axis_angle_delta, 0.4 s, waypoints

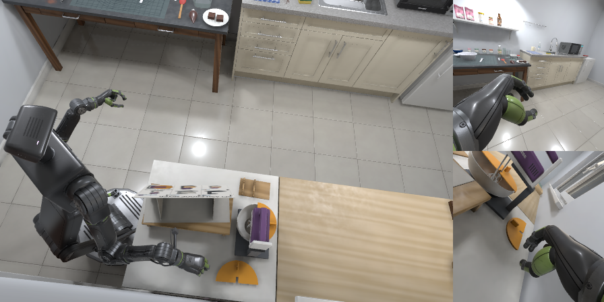R 183 -664 920, -3 -29 -96, 64 -74 21, 26, tips 15 26 124, 23 67 125, 6 67 125, -10 40 66, -22 39 60. L 453 239 984, 58 -52 -63, -80 -53 -29, 26, tips 15 -26 124, 24 -67 125, 7 -67 126, -10 -40 66, -21 -39 60. Base. Camera 105 -762 2295, 37 27 -89, 70 -71 8

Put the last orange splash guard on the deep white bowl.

right position: 10.6 -11.2 -1.2; rotation: -0.46 0.87 -0.18 9.3; thumb: 0.0 0.0 0.0; index: 0.0 0.0 0.0; middle: 0.0 0.0 0.0; ring: 0.0 0.0 0.0; little: 0.0 0.0 0.0
left position: 0.0 0.1 0.0; rotation: -0.95 -0.32 -0.03 0.2; gripper: 2.7; thumb: 0.0 0.0 0.0; index: 0.0 0.0 0.0; middle: 0.0 0.0 0.0; ring: 0.0 0.0 0.0; little: 0.1 0.0 -0.1
